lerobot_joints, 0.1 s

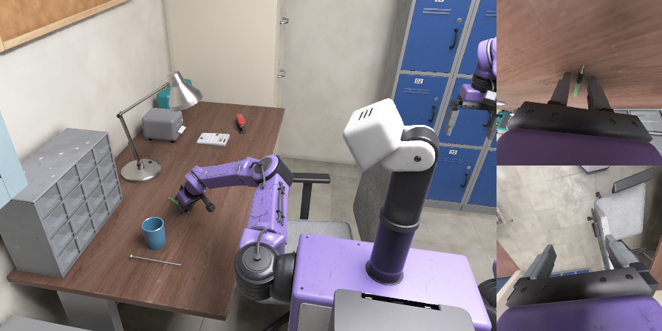R joints 152 20 39 56 93 139 145, 519 -246 1183, 0 0 -100, 0 100 0, 94. L joints 104 -2 -56 79 87 -38 -8, 560 608 748, 28 41 -87, -82 57 0, 35. Torso joints 610. Camera -494 156 1670, 82 16 -55, 20 -98 0
{"right_j1.pos": 152.3, "right_j2.pos": 20.1, "right_j3.pos": 38.8, "right_j4.pos": 56.3, "right_j5.pos": 92.8, "right_j6.pos": 139.3, "right_j7.pos": 145.0, "right_grip.pos": 100, "left_j1.pos": 103.8, "left_j2.pos": -2.4, "left_j3.pos": -56.3, "left_j4.pos": 78.7, "left_j5.pos": 87.4, "left_j6.pos": -38.0, "left_j7.pos": -8.4, "left_grip.pos": 37, "t1.pos": 609.7}

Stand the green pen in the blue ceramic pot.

{"right_j1.pos": 152.3, "right_j2.pos": 20.0, "right_j3.pos": 38.8, "right_j4.pos": 56.2, "right_j5.pos": 92.8, "right_j6.pos": 139.3, "right_j7.pos": 145.0, "right_grip.pos": 100, "left_j1.pos": 103.5, "left_j2.pos": -2.4, "left_j3.pos": -56.5, "left_j4.pos": 78.4, "left_j5.pos": 87.0, "left_j6.pos": -38.1, "left_j7.pos": -7.2, "left_grip.pos": 0, "t1.pos": 609.7}
